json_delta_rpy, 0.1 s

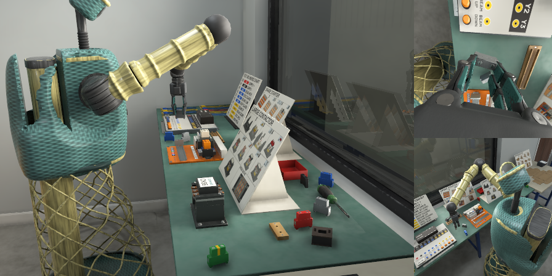R 519 159 151, 0 0 -100, 87 -49 0, 36. Base. Camera -171 -1756 565, 39 88 -27, 91 -41 -3

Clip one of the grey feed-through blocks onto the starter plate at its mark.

{"arm": {"position": {"x": -22.4, "y": -7.3, "z": -0.1}, "rotation": {"roll": 0.1, "pitch": 0.1, "yaw": 2.9}, "grip": 0.23}}
